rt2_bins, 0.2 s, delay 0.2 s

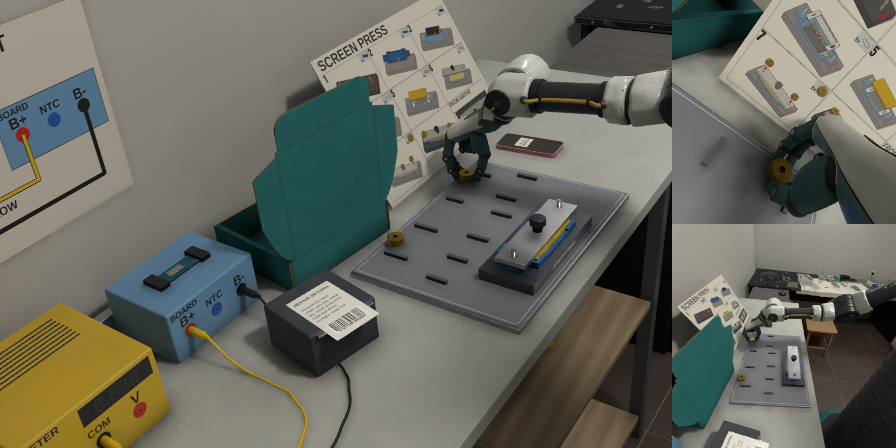R 524 -553 26, 0 -1 -100, 95 -32 0, 22, tips 15 29 124, 23 66 125, 6 65 125, -10 40 64, -21 39 58. Base. Camera 280 760 771, 31 -79 -53, -95 -29 -12

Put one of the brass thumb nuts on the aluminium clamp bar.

0 125 131 139 128 127 138 238 128 128 128 128 128 128 128 128 128 128 128 127 128 128 127 128 128 128
